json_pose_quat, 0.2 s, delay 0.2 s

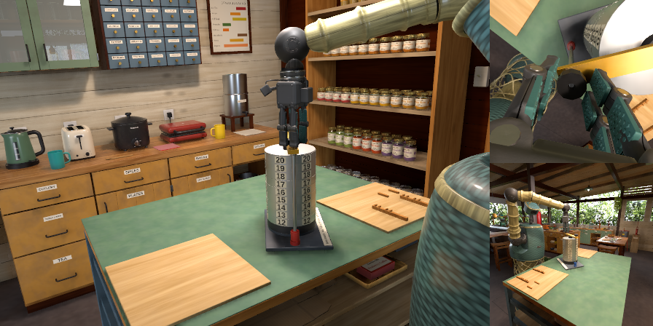R 593 74 326, 1 0 -100, 53 -85 0, 41. Camera -212 561 529, 88 -38 -27, -41 -91 -6
{"arm": {"position": [0.593, 0.074, 0.326], "rotation": [0.001, -0.962, -0.275, -0.003], "gripper": 0.041}}

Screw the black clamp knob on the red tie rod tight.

{"arm": {"rotation": [0.003, -0.759, -0.651, -0.002]}}
